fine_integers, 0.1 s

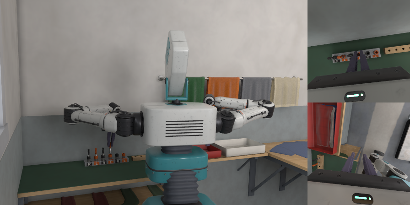R 327 -268 170, 14 -2 -99, -97 -22 -13, 34. L 554 273 118, 37 5 -93, 15 -99 0, 10. Base. Camera -1198 391 609, 97 -22 -13, -22 -98 2
32718,-26823,17043,-23859,19165,-1833,3398,55402,27257,11847,-30490,-2298,-5987,1034,0,0,0

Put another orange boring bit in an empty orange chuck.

32724,-26830,17036,-23858,19167,-1829,3398,55391,27354,11645,-30490,-2306,-5980,34,0,3,-3
